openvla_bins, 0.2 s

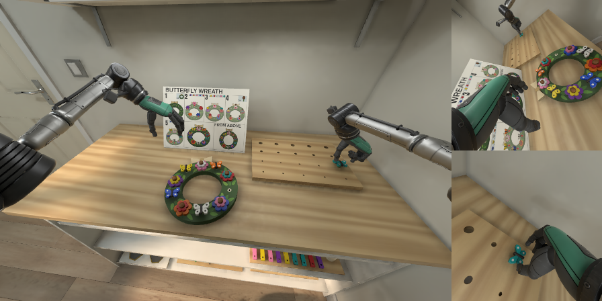R 483 35 609, 1 77 64, 99 7 -10, 29, tips 15 16 125, 15 78 125, 7 44 74, -10 40 66, -22 39 59. L -221 -67 569, 1 77 63, -100 6 -7, 78, tips 15 0 124, 21 -93 125, 4 -93 125, -12 -93 122, -27 -91 108. Base. Head 3 32. Camera 483, -1 -78 -63

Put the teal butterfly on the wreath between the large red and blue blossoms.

127 131 130 128 128 128 78 128 128 128 128 128 128 128 128 128 128 128 128 128 128 128 128 128 128 128 128 128 207 128 128 128 128 128 128 128 128 128 128 128 128 128 128 128 128 128 128 128 128
